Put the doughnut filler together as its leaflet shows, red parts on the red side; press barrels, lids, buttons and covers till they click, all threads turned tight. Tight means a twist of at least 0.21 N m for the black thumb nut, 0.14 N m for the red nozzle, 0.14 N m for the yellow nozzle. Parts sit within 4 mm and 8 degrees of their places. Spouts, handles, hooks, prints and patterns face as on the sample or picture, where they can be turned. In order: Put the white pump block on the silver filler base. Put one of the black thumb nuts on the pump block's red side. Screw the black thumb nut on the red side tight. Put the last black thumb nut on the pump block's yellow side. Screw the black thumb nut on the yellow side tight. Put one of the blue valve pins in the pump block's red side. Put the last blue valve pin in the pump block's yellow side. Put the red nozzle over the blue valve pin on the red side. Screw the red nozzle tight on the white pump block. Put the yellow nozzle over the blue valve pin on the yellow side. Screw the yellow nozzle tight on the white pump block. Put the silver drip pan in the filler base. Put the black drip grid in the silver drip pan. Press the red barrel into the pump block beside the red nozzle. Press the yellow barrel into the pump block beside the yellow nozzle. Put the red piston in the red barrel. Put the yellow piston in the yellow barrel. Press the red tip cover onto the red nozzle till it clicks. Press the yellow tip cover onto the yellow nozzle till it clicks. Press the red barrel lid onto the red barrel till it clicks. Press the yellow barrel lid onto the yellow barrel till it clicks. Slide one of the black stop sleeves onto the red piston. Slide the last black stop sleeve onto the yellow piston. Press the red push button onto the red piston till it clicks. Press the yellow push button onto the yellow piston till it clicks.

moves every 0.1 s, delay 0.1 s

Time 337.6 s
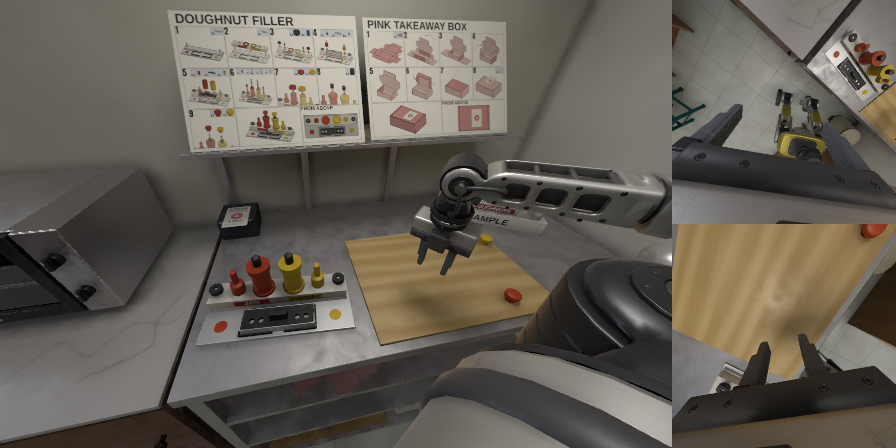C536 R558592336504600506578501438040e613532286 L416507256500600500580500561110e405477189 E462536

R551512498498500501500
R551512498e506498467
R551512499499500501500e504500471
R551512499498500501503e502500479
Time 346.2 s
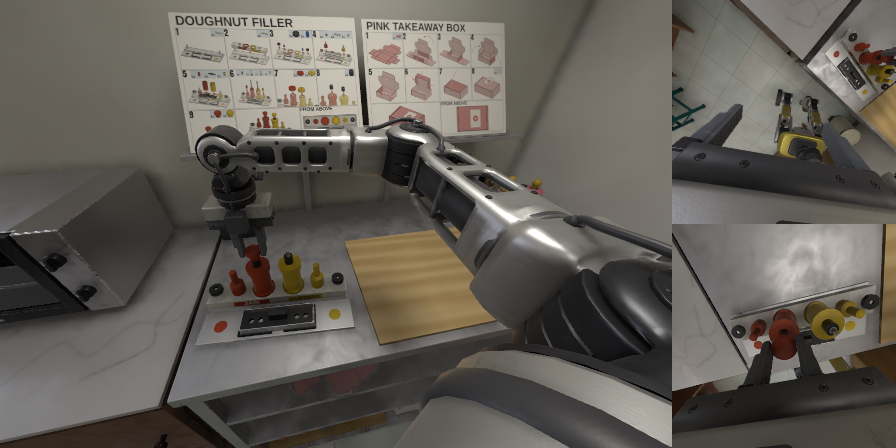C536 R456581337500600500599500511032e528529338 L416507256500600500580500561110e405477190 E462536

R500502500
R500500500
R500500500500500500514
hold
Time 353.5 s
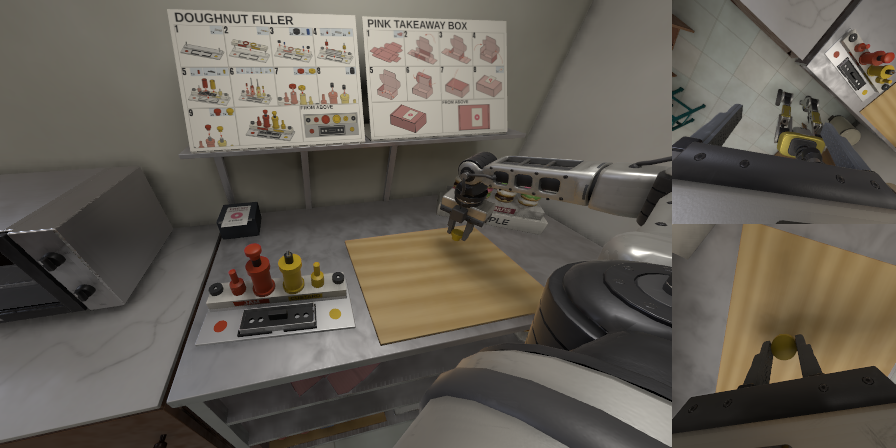C536 R583600376516598514565500424032e605531304 L416506256500600500580500561110e405476189 E462536

R451488483499497500500
R451488483499497500500
R451487484
R451487484500498501500
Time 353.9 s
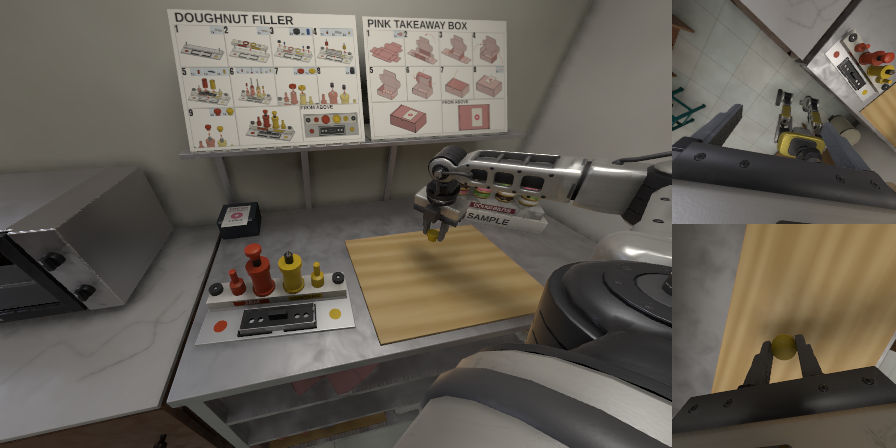C536 R561594368516598514568500426032e602532309 L416506256500600500580500561110e405476189 E462536

R451487483500497501500
R451487483500497500500
R450487484499498500500
R450487484499498500500e474500525 Le500500500
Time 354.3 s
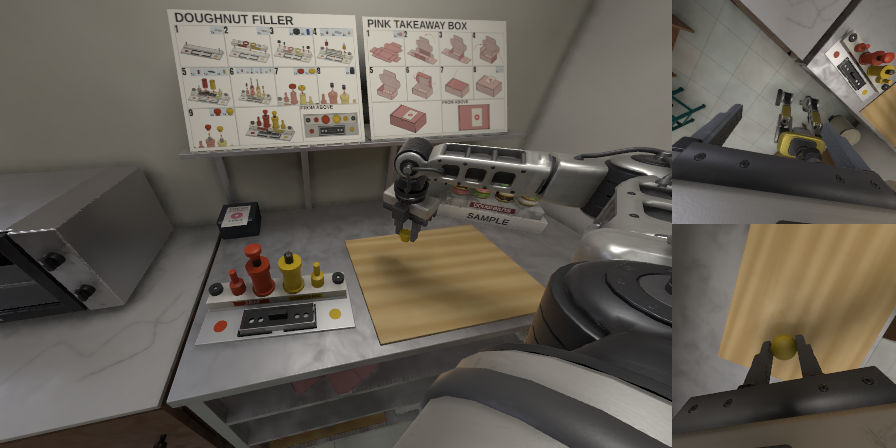C536 R539588361515598515570500429032e594534318 L416506256500600500580500561110e405476189 E462536

R451487483500497500500
R451486483500497500500
R452488483500497500500
R452488484
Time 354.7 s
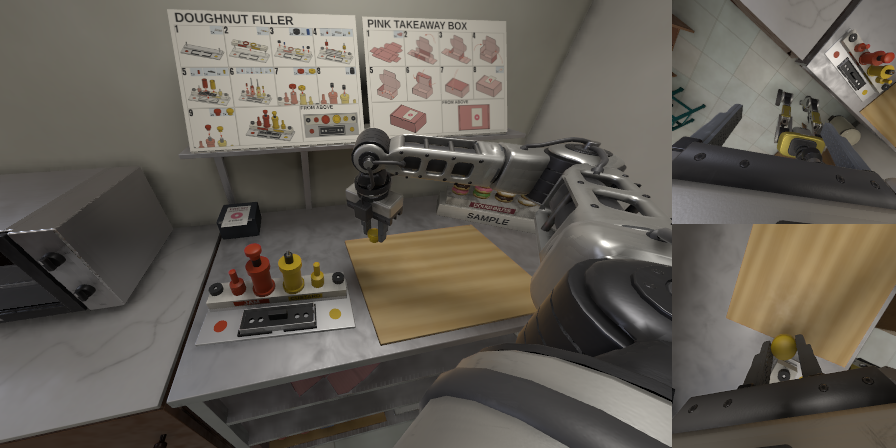C536 R518583354515598516573500432032e580533328 L416506256500600500580500561110e405476189 E462536

R453488484500498501500
R453488484499497501500
R453488484499497500500e455494514
R452488484500497500500e455486511
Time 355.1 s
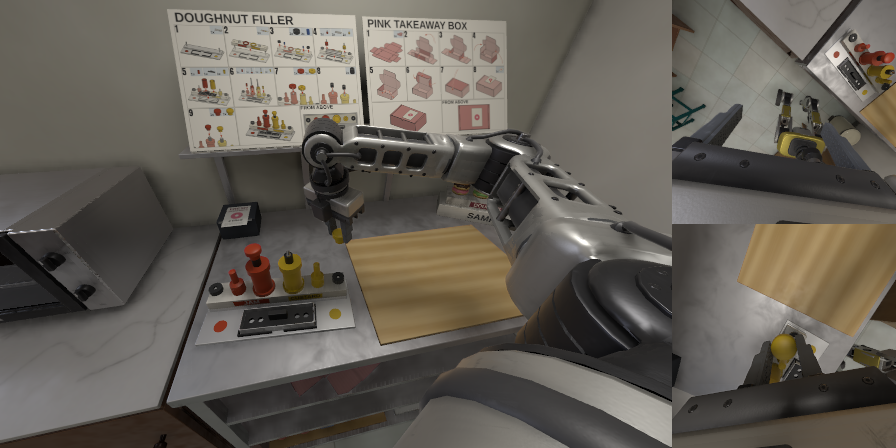C536 R497577347514598515576499435032e561532336 L416506256500600500580500561110e405476189 E462536

R453489484e454482507
R455490485500498500500e456484504
R463493487500498500500e463485501
R473499490500498501500e474489499
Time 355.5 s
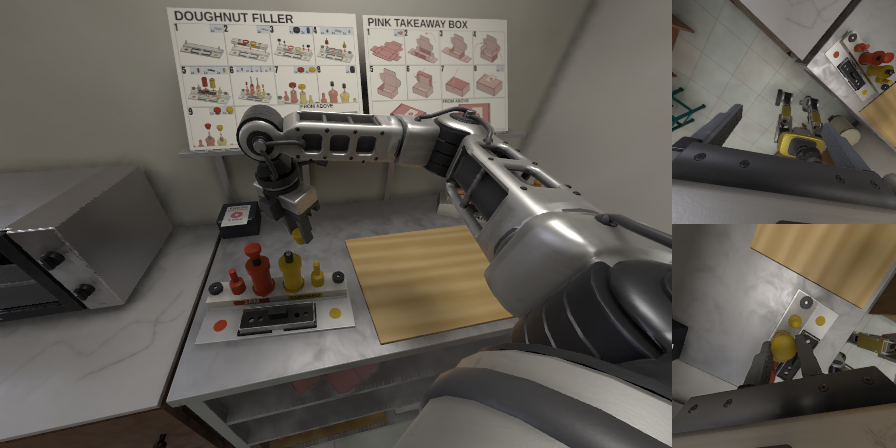C536 R478573340514598516578499437032e542525338 L416506256500600500580500561110e405476189 E462536

R485504495500499501500e486497499
R496506500e496503500
R500507501
R500505500
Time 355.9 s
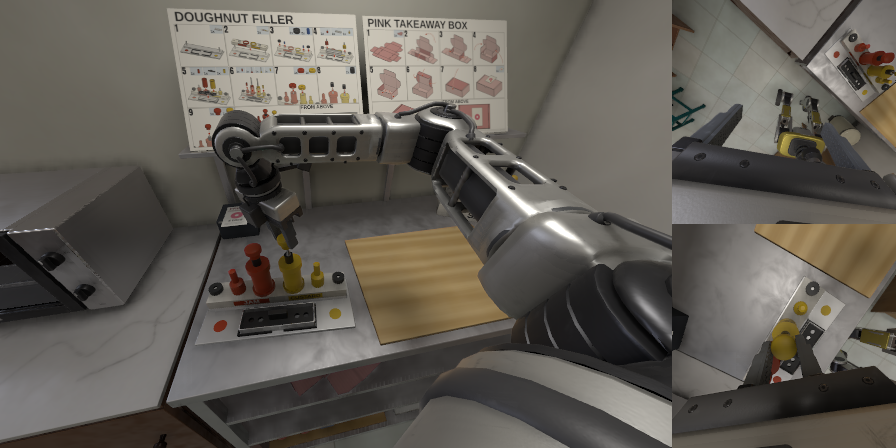C536 R474575339513598516578500438032e538524338 L416506256500600500580500561110e405476189 E462536

R500503500
hold
R501500500
hold
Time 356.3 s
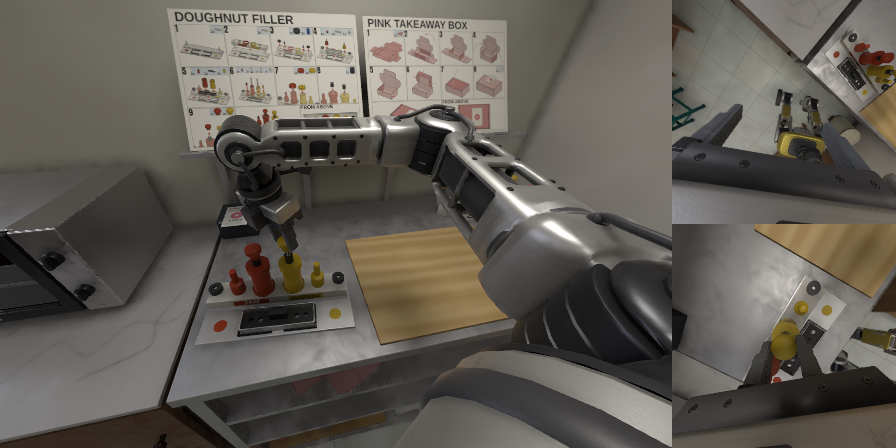C536 R474576339513598516578500438032e539525338 L416506256500600500580500561110e405476189 E462536

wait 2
R500501500
R501502500
R501504500
R500506500
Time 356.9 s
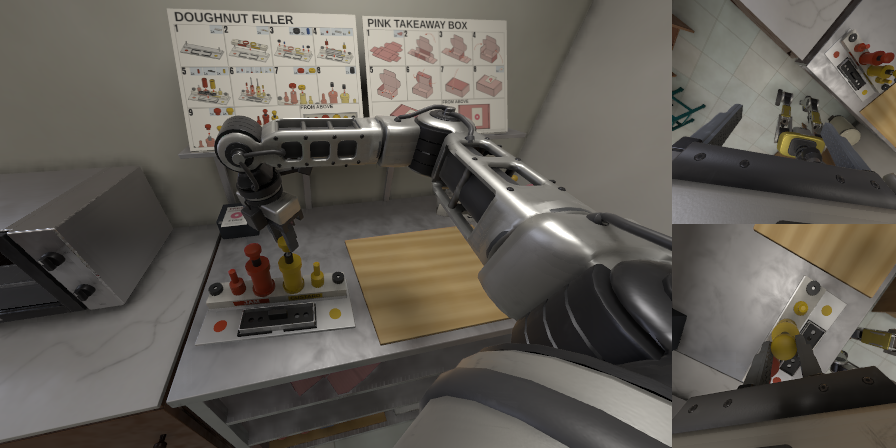C536 R474576339513598516578500438032e539525338 L416506256500600500580500561110e405476189 E462536

R500509500
R500510500
R500510500
R500510500
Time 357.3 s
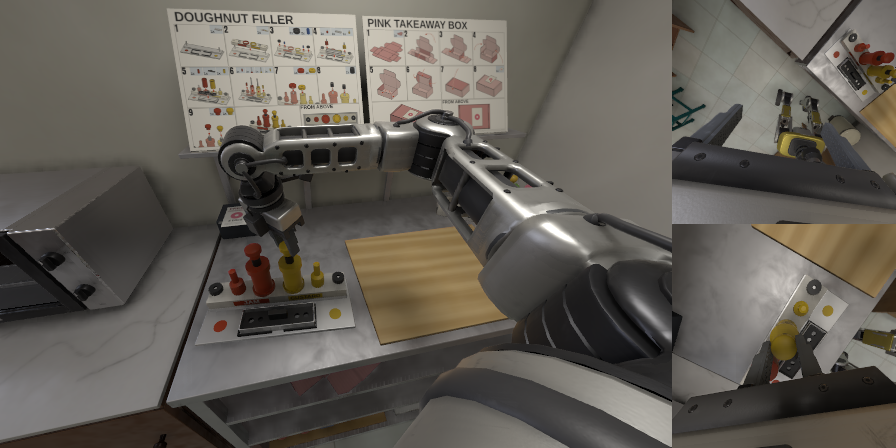C536 R474580339513598517578500438032e539526339 L416506256500600500580500561110e405476189 E462536

R500514500
R500517500
R500518500
hold
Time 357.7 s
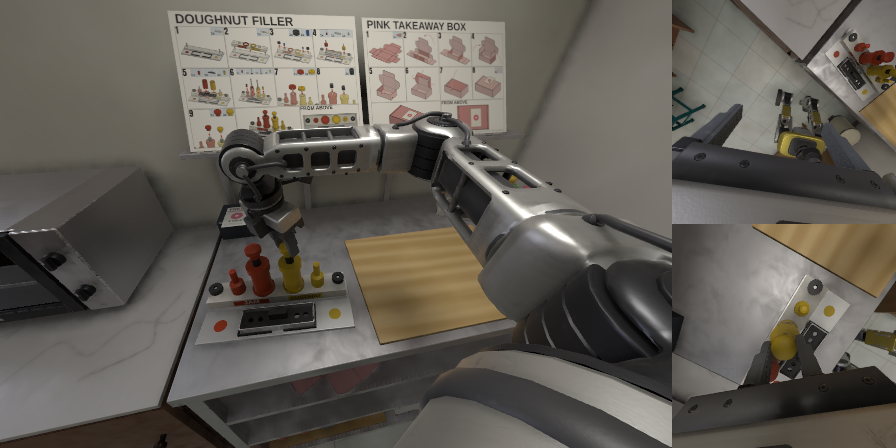C536 R474580340513598518578501438032e538527339 L416506256500600500580500561110e405476190 E462536

hold
R500509500
R500502500
R500500500
R500500500500500500514
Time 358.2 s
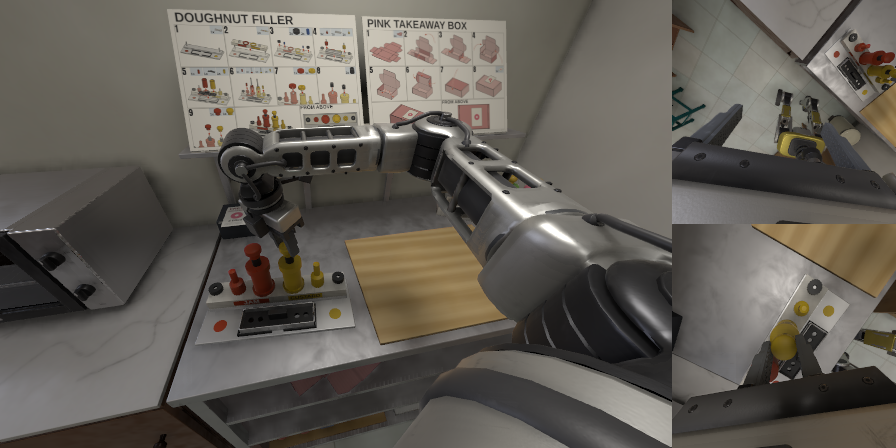C536 R474580339514598516578500438032e539526338 L416506256500600500580500561110e405476189 E462536

R500500500
hold
hold
hold
hold
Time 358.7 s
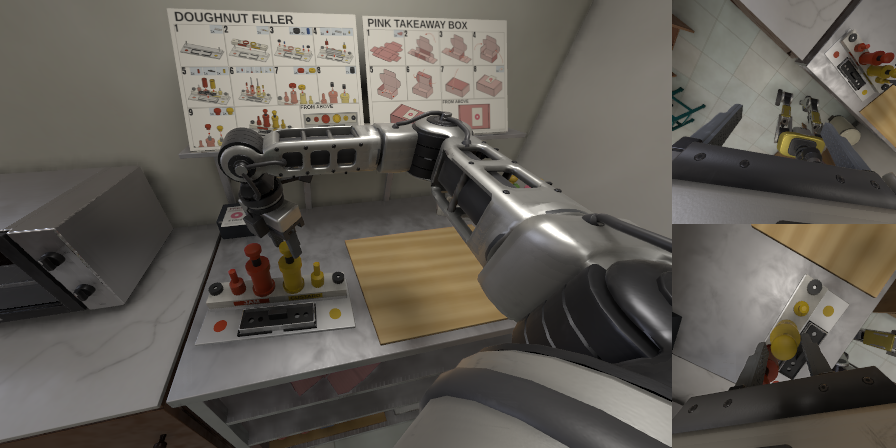C536 R474580339514598517578500438046e539527338 L416506256500600500580500561110e405476189 E462536

R500491498499500501500
R501483494
R503481481498500502500
R505483468496500503513
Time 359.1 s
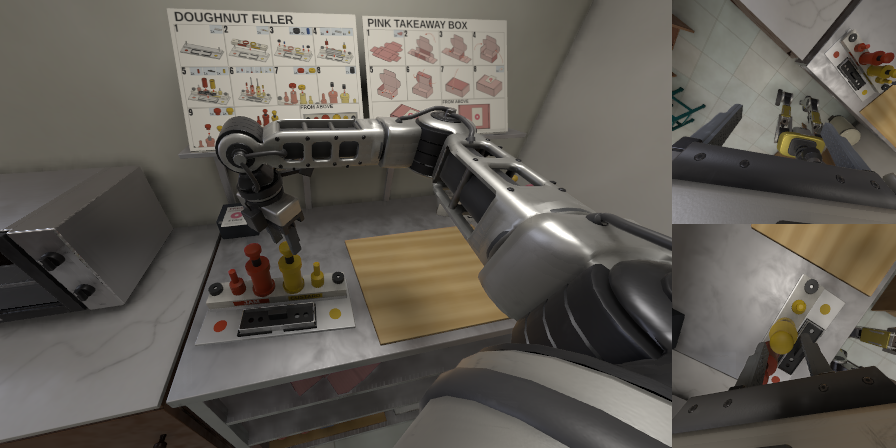C536 R475574335512598515578500438046e540524338 L416506256500600500580500561110e405476189 E462536

R507486461495500504500
R507489458495500504528
R507491457495500504500
R507492457495500503516e501495500
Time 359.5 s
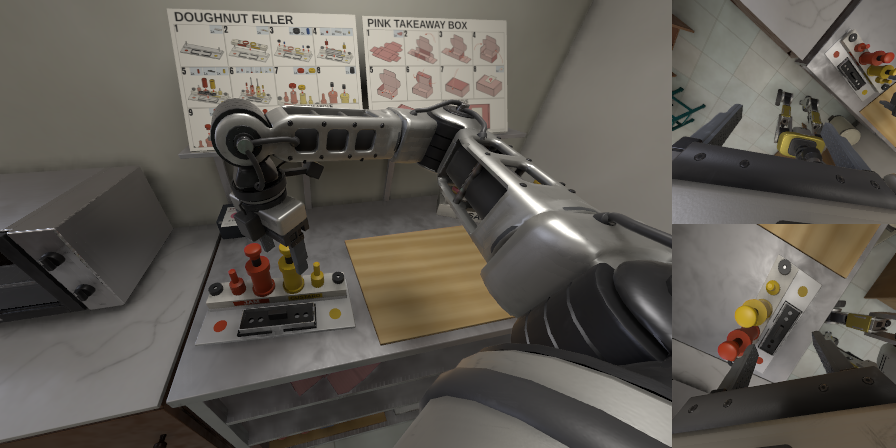C536 R478569317505600508578501438076e542523338 L416506256500600500580500561110e405476189 E462536

R507494458495500503500e498493499
R507496461495500503518
R505499470496500503500
R503502481497500502500
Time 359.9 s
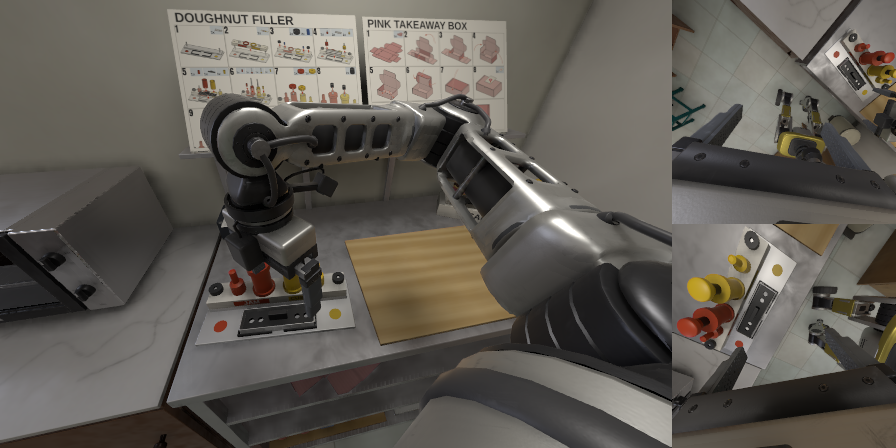C536 R481567301501600502578501438110e541521338 L416506256500600500580500561110e405476189 E462536

R501503491
R500501497
hold
hold
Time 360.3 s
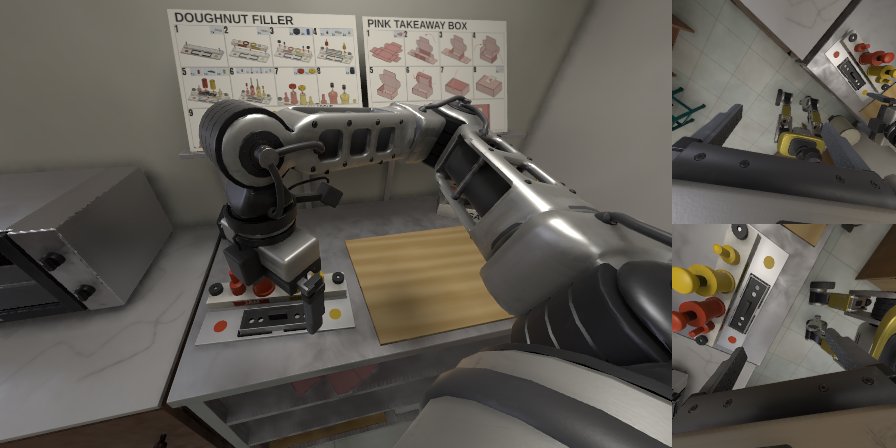C536 R481568298500600500578500438110e540522338 L416506256500600500580500561110e405476189 E462536

hold
hold
hold
hold
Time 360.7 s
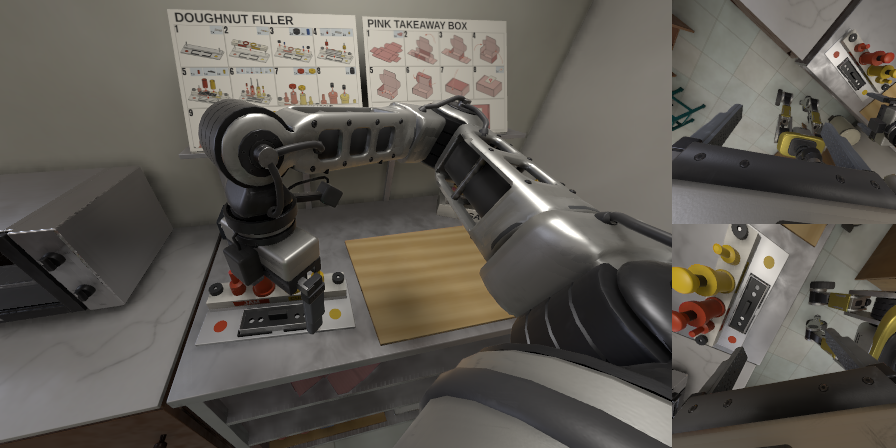C536 R481568298500600500578500438110e540522338 L416506256500600500580500561110e405476189 E462536

hold
hold
hold
hold
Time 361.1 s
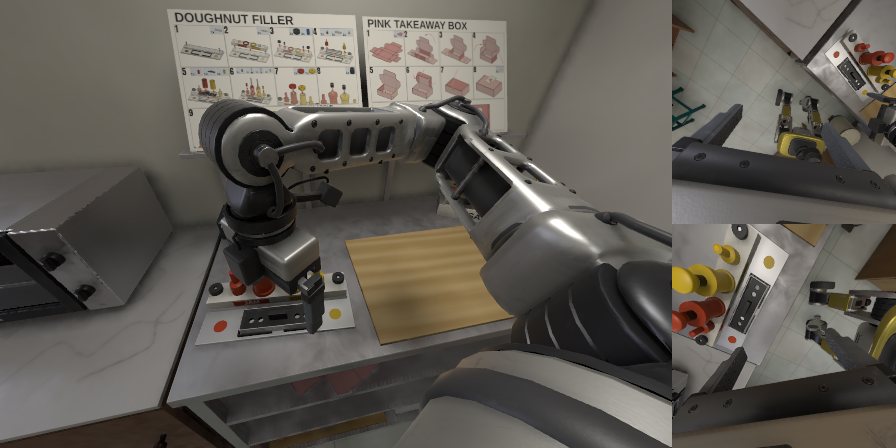C536 R481568298500600500578500438110e540522338 L416506256500600500580500561110e405476189 E462536

done
